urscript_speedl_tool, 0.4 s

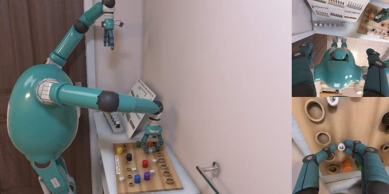R 46 687 1204, -7 100 0, -99 -7 -9, 21, tips 0 -19 145, 12 19 146, -12 19 146. L -202 195 1502, 0 100 0, 33 0 -94, 126, tips 0 75 145, 12 -74 147, -12 -74 147. Base. Camera 723, 1 32 95, 100 -3 0

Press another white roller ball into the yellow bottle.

speedl(in_tool([0.000, -0.001, 0.005, 0.00, 0.00, 0.00]), a=5) # right
rq_move(228) # right
set_thumb([0.000, 0.008, 0.001]) # right
set_index([0.000, -0.007, 0.001]) # right
set_middle([0.000, -0.007, 0.001]) # right
speedl(in_tool([0.000, 0.000, 0.000, 0.00, 0.00, 0.00]), a=5) # left
rq_move(0) # left
set_thumb([0.000, 0.000, 0.000]) # left
set_index([0.000, 0.000, 0.000]) # left
set_middle([0.000, 0.000, 0.000]) # left
set_base([0.000, 0.000, 0.000])
